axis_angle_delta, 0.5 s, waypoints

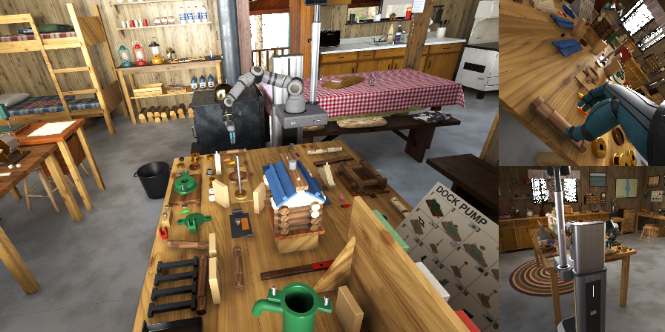R 311 -439 887, 0 1 -100, 100 0 0, 42, tips 12 12 105, 17 66 105, 3 66 105. Base. Camera 1791 -485 1545, -87 8 -49, 12 99 -6

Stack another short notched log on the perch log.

position: 0.5 -0.7 -6.9; rotation: -0.38 -0.10 -0.92 0.7; gripper: 4.2; thumb: 0.0 0.0 0.0; middle: 0.0 0.0 0.0
base: 0.0 0.0 0.0
